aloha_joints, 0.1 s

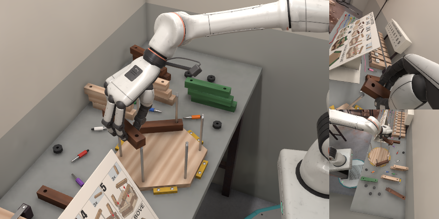R joints 3 5 101 27 59 -87, 637 103 209, 11 8 -99, 68 72 13, 23, tips 22 44 176, 34 88 178, 10 89 178, -14 61 80, -31 60 72. Torso joints 404. Base. Camera 424 879 969, 11 -75 -65, -99 -15 0
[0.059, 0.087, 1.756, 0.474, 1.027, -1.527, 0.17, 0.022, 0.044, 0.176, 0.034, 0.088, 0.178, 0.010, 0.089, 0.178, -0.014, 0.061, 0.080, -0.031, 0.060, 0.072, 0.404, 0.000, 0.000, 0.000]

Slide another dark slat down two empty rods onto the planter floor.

[0.066, 0.048, 1.813, 0.475, 0.993, -1.499, 0.06, 0.025, 0.083, 0.161, 0.031, 0.070, 0.171, 0.008, 0.070, 0.169, -0.014, 0.062, 0.079, -0.031, 0.060, 0.072, 0.404, 0.000, 0.000, 0.000]
